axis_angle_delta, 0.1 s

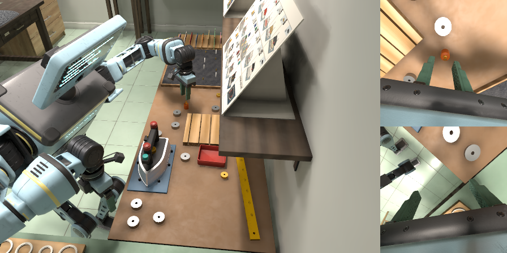R 405 -200 109, -1 0 -100, 95 -30 -1, 97. L 397 455 85, 0 -1 -100, -82 57 -1, 36. Base. Camera 882 -586 862, -31 70 -65, 92 40 -1

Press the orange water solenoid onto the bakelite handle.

right position: 0.0 0.0 0.0
left position: -0.1 0.8 -0.6; rotation: 0.19 0.00 0.98 3.1
